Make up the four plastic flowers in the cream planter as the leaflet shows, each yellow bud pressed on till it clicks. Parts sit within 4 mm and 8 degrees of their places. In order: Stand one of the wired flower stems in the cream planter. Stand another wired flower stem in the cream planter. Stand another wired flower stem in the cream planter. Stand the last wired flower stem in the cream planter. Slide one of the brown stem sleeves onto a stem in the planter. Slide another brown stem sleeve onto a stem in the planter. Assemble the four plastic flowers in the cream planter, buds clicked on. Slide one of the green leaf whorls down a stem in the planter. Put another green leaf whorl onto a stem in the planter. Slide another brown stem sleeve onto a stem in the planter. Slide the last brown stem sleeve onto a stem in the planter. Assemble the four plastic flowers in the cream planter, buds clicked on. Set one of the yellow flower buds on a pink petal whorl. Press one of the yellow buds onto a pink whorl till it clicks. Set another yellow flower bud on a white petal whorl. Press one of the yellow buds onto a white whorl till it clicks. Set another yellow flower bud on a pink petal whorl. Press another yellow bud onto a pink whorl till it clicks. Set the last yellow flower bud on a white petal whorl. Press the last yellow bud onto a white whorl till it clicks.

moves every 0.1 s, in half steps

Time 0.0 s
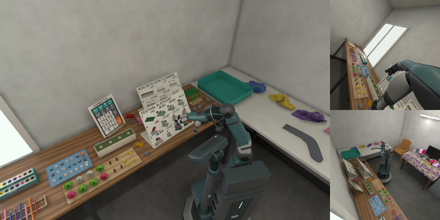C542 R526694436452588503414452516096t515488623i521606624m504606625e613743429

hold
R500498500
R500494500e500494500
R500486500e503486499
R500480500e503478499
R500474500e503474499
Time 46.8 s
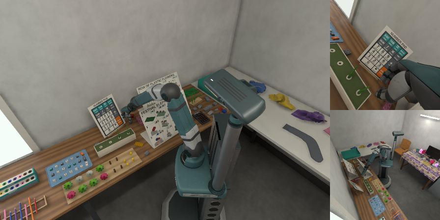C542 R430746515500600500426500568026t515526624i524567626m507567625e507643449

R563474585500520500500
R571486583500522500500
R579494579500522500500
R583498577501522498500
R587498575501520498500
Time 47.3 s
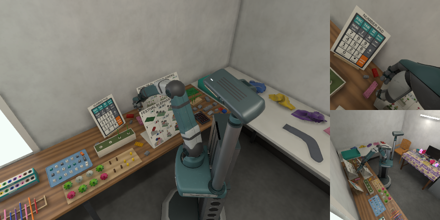C542 R447742534500600500440500580025t515527624i524567625m507567625e513643454

R589498572501522498500
R590500570500522500500
R590500567500520500500
R591498568503520499500
R591498568503520499500
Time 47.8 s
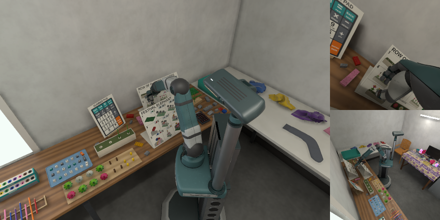C542 R472742555500600500459500591025t515527624i524567625m507567625e519644461

R591500568500520500500
R590500567500520500500
R591500568500520500500
R593498567500518500500
R591498566501518498500
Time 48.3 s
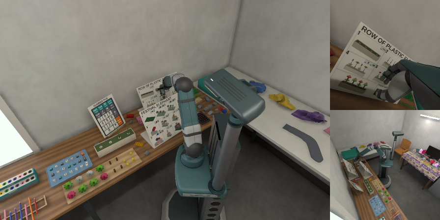C542 R494742571500600499476500597025t515527624i524567625m507567625e525649470

R591498566501518498500
R592496564503518499500
R593496562503516499500
R594498558500516500500
R596500555500516500500
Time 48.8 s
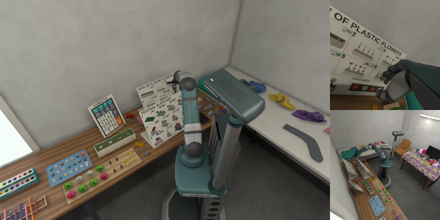C542 R521741590500600500493500600025t515527624i524567625m507567625e532656480

R599500550500516500500
R602502542500516500500
R606504537503516499500
R605510531503516499500
R603514527500516500500
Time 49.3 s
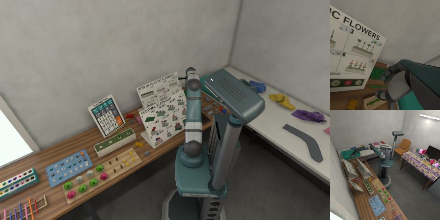C542 R549742602500600500509500600025t515527624i524567625m507567625e542664488

R591522524500514500500
R572530519501510498500
R543530508501506498500
R520526502
R507518500
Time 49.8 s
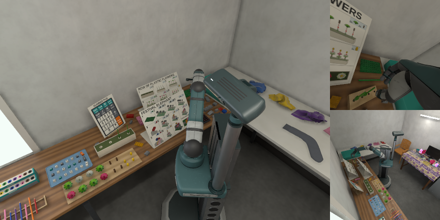C542 R565749606500600500517500598025t515527624i524567625m507567625e548672493

R503510499
hold
R500500500
hold
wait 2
R498512503
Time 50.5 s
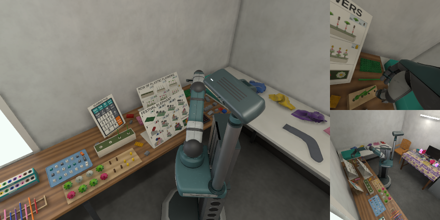C542 R565750606500600500517500598025t515527624i524567625m507567625e549672493

R493530507
R494550505
R499564502
R502572497
R503574495
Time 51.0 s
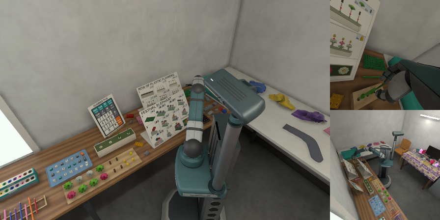C542 R564765607500600500517500599025t515527624i524567625m507567625e549678497

R502568497
R503554499
R503536499
R501520498
hold
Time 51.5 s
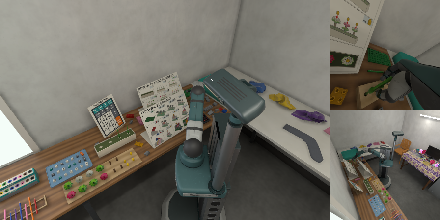C542 R565778606500600500517500598025t515527624i524567625m507567625e550684500

hold
R500500500
hold
Rt500505500i500495500m500495500
hold
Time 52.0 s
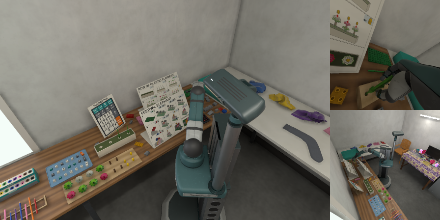C542 R565778606500600500517500598023t515528624i524566626m507566625e550684500

Rt500505500i500494500m500495500
Rt500504500i500494500m500495500
Rt500504500i500494500m500495500
Rt500504500i500494500m500495500
Rt500504500i500494500m500495500
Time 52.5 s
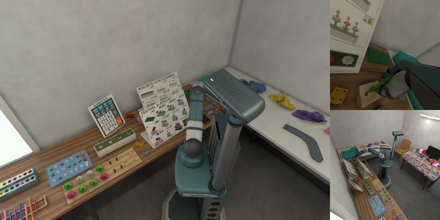C542 R565778606500600500517500598008t515534624i524557626m507558625e550684500

Rt500501500i500494500m500495500
Rt500502499i499498499m500499499
Rt500507497i499498498m499498498
Rt501512496i499497498m499497498
hold
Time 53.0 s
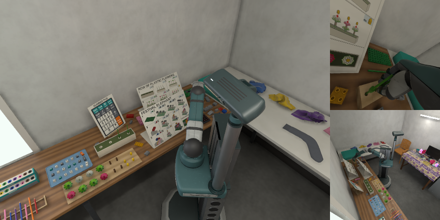C542 R565778606500600500517500598005t515535624i524554625m506556625e550684500

R500498500t501509497
R500488500t501508498m500496498
R500476500t501507498
R501458498
R500442500
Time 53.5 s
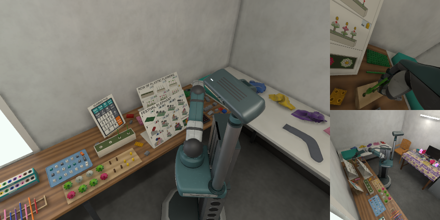C542 R565773606500600500517500598003t515537624i524554626m506556625e550682499

R499424509
R491414516500498500500
R466416510500494500500
R436430497500490500500
R416448481500488500500
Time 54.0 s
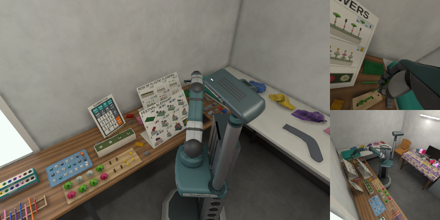C542 R558752608500600500513500599003t515537624i524554626m506556625e546674495

R408464468500486500500
R405474461500486500500
R403480457499486502500
R403484454499486502500
R405486451497484501500
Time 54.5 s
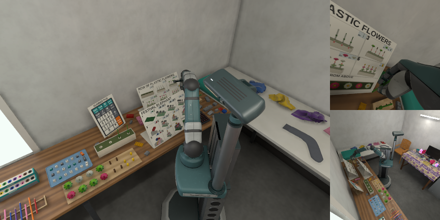C542 R532744597500600500500500600003t515537624i524554626m506556625e536661485

R407488448500484500500
R407492445500484500500t500507498i498495498
R408494443499484502500
R409496442497484501500
R410498440500482500500
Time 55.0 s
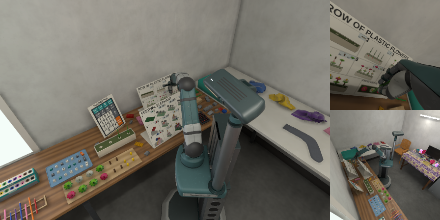C542 R508742582500600500484500599004t515536624i524554625m506556625e528652475

R411498438500482500500
R411498436499482502500
R412498434497482501500
R415498433499482502500
R416496432499482502500
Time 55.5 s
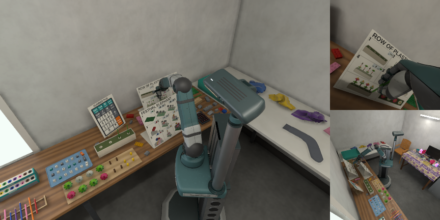C542 R485742565500600500468500595004t515536624i524554625m506556625e522646465

R414496431500480500500
R414496431500480500500
R415496429497480501500
R415496429497480501500
R414496431500480500500
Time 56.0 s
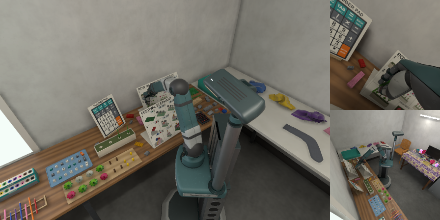C542 R462741546500600500450500587004t515536624i524554625m506556625e517643457

R413498432500480500500
R413500432500480500500
R413502432500478500500
R413504432500478500500
R412508434499480502500
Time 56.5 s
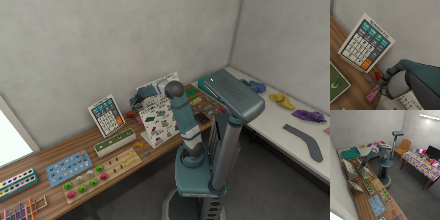C542 R439741528501600500433500575004t515536624i524554625m506556625e511643452

R412510434499480502500
R412512434499480502500
R414512435499480502500
R416514432500480500500
R418516429500480500500
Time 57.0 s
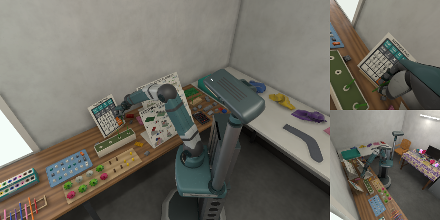C542 R416744511500600500420500561004t515536624i524554625m506556625e501646450

R423520425499482502500
R428524421499482502500
R435528421500482500500
R451534430500484500500
R464538443499488502500
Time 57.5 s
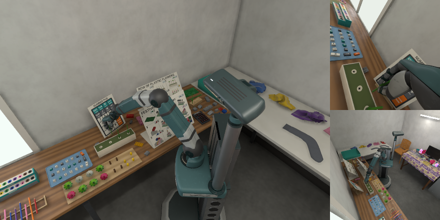C542 R399750493501600500412501547004t515536624i524554625m506556625e491651447

R478534465499494502500
R490528483
R497518493500498500500
R499510497
hold
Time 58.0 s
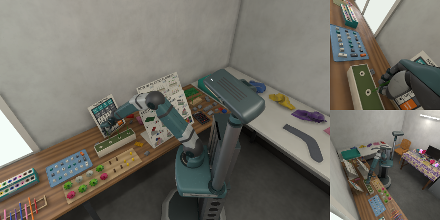C542 R395758487501600500410500543004t515536624i524554625m506556625e487653447

hold
hold
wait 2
R496508499
R494516498
R494522498
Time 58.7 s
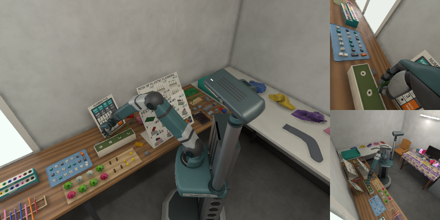C542 R394761486501600500410501543004t515536624i524554625m506556625e486655447

R498524499
R500524500
R500522500
R502520501
R504520501
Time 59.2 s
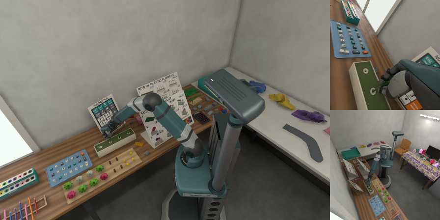C542 R395767486500600500410500543004t515536624i524554625m506556625e483657448

R504524501
R502526501
R502526501
R504526501t500505499i500498499
R503520499
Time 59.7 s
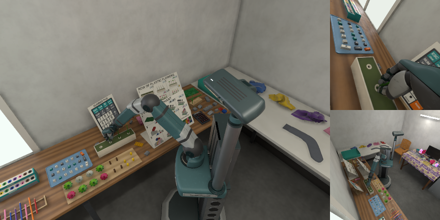C542 R395774487500600500410500543004t515536624i524554625m506556625e481660450

R500512500
R500506500
hold
hold
Rt500506498i499497499
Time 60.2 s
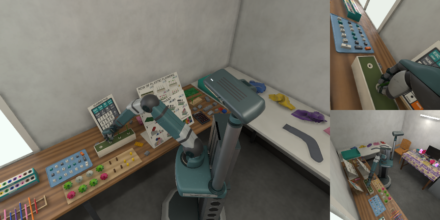C542 R395775487500600500410500543004t515536624i524554625m506556625e480661450

Rt500503499i499499500m500498499
R500498500t500499500i501500500m500499500
R500490500t500498500i500502500m500502500
R500478500t500496500i500504500m500504500
R500462500t500491500i501512500m500511500
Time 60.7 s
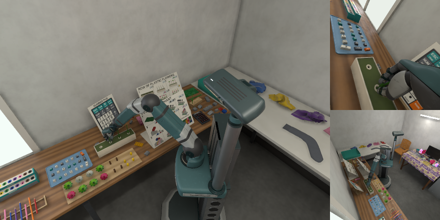C542 R395773487501600500410501543008t515534624i524556625m506558625e481660450

R500442500i500512500
R500426500t500495500i499508500m500506500
R500410500i499503500
R515412513500504500500
R538428536500510500500
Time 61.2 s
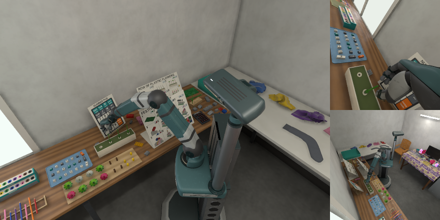C542 R398750489500600500411500545026t515526624i524567625m506567625e490651446

R559448555500514500500
R571468566500518500500
R576482570500518500500
R578488574500520500500
R580490575500520500500
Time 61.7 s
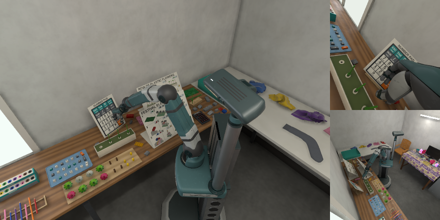C542 R417743506499600500420499560026t515526624i524567625m506567625e502645447

R580490575501520498500
R580492575499520497500
R580494575499520497500
R580494575498522499500
R581494573498522499500
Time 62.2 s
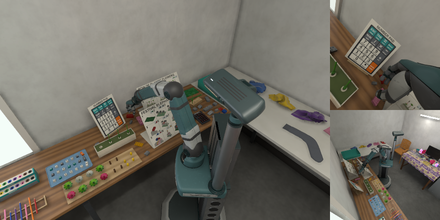C542 R438741526500600499434501575026t515526624i524567625m506567625e510643451

R584494573499520497500
R585494571499520497500
R586494569498522499500
R586496569498522499500
R586498569499520497500
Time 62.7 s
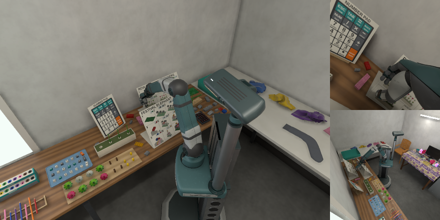C542 R461740544501600497450503587026t515526624i524567625m506567625e516643456

R587498568499520497500
R587498568497520498500
R587498568498520499500
R587500568498520499500
R588500566498520499500
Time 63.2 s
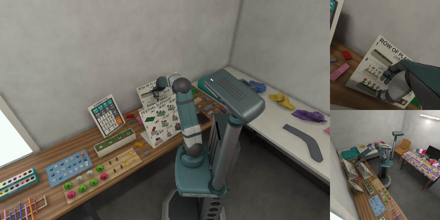C542 R484739562502600494468506595026t515526624i524567625m506567625e521645463

R586500565498518499500
R586500565498518499500
R588502566498518499500
R588502566498516499500
R589502564498516499500
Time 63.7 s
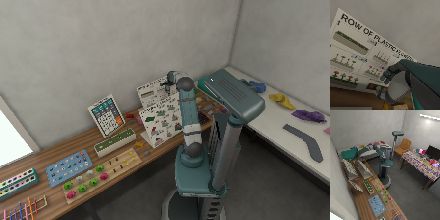C542 R507740580501600491484509598026t515526624i524567625m506567625e527651474

R590504560500516500500
R590504556500516500500
R594504551500516500500
R597504546501516498500
R600504538503516499500
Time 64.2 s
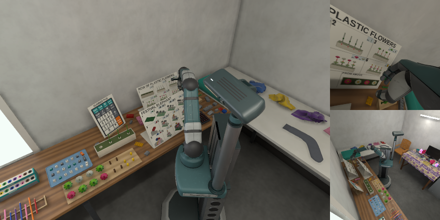C542 R532741594500600491500509600026t515526624i524567625m506567625e535660484

R602508532503516499500
R601514526500516500500
R593520521500514500500
R579526516500512500500
R556528510501508498500
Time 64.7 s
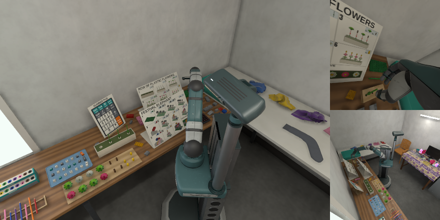C542 R556746600499600491513509599026t515526624i524567625m506567625e545668491

R529528503501504498500
R512520501
R506514499
hold
hold
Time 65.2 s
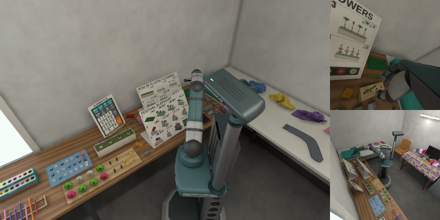C542 R559750600499600491514509599026t515526624i524567625m506567625e546670492

hold
hold
R500500500
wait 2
R496510502
R494522505
R497536505500500500500
R499550502
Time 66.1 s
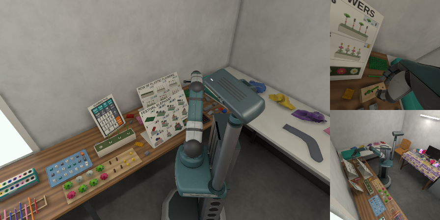C542 R558754601499600492514509599026t515526624i524567625m506567625e546672494

R501560498
R501564498
R503562499
R504558498
R502548497
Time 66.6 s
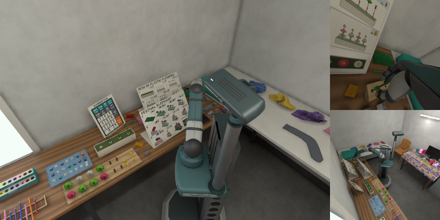C542 R559772601499600491514509599026t515526624i524567625m506567625e547679497

R501538498
R501524498
R501514498
hold
hold
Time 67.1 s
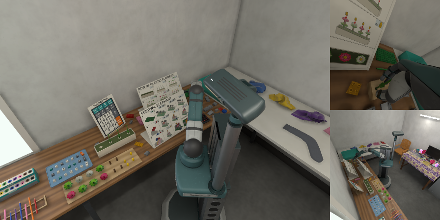C542 R559778601499600491514509599026t515526624i524567625m506567625e547682499

hold
R500500500t500506500i500495500m500495500
hold
Ri500495500m500495500
Rt500505500i500495500m500495500
Rt500504500i500495500m500495500
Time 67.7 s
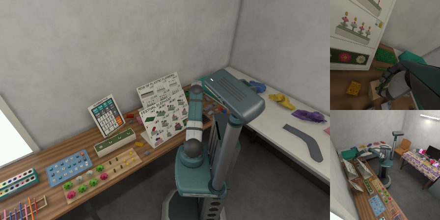C542 R559778601499600491514509599014t515532624i524561625m506561625e547682499

Rt500504500i500495500m500495500
Rt500505500i500495500m500495500
Rt500505500i500495500m500495500
Rt500502499i499499499m500499499
Rt501506498i499498499m500498499
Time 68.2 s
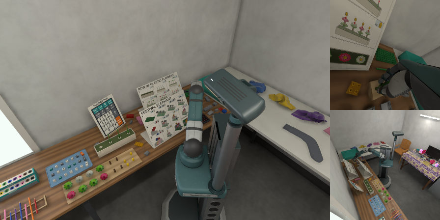C542 R559778601499600491514509599006t515535625i524556626m506556626e547682499

Rt501510496i499496498m500497497
Rm500496498
R500494500t501509497i499494498m500495498
R500482500
R500466500
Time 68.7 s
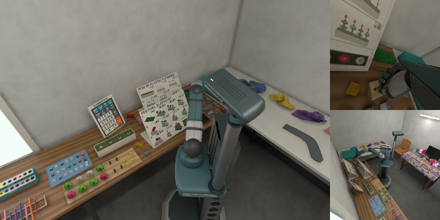C542 R559775601499600492514509599004t515537624i524556625m506556625e547681498

R500450500
R493432500
R483416503500498500500
R463414501500494500500
R440422492500490500500
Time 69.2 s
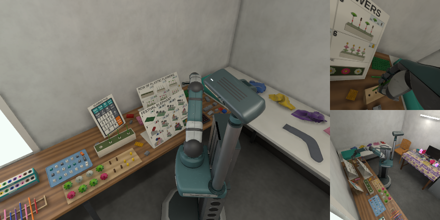C542 R553755601499600492511508599004t515537624i524556625m506555625e545672494

R421436484500488500500
R411450474499486502500
R408460468499486502500
R404468463500484500500
R404474455500484500500
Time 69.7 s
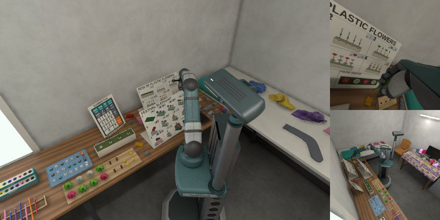C542 R529743593501600492497508600004t515537624i524556625m506555625e536661485

R406478449499484502500
R408482446497484501500
R409486442500484500500
R411490438500484500500
R411490436497484501500
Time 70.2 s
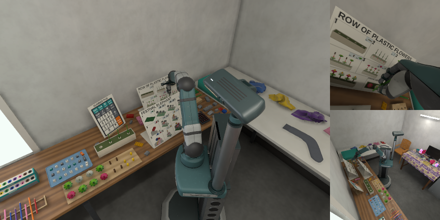C542 R505739577502600492482508598004t515537624i524556625m506555625e528651474

R411492436497482501500
R411492436500482500500
R412492437500482500500
R411492436500480500500
R411494436500480500500
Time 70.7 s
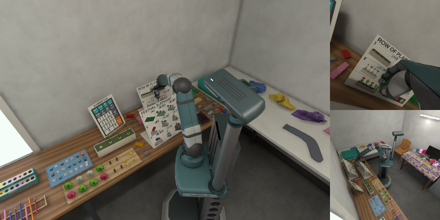C542 R481737560503600493464508593004t515537624i524556625m506555625e522645464

R412496434499480502500
R412494434497480501500
R411494436497480501500
R411494436499480502500
R410494433500478500500
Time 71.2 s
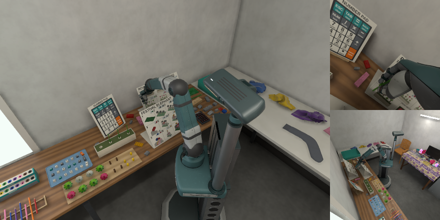C542 R458735542505600493447509584004t515537624i524556625m506555625e517643456

R410494433500478500500
R409494434499480502500
R409494434499480502500
R412494434500478500500
R412496434500478500500
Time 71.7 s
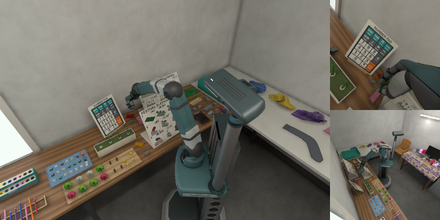C542 R434734525507600494431509572004t515537624i524556625m506555625e510643452

R411498436499480502500
R409498434499480502500
R410498433499480502500
R413502432500480500500
R412502434500482500500
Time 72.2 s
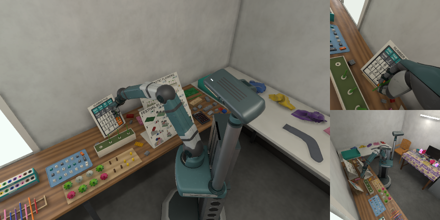C542 R410734508508600495418509557004t515537624i524556625m506555625e500646449

R413506432499482502500
R415512429499482502500
R421520428500482500500
R426530427500482500500
R435544428501484503500
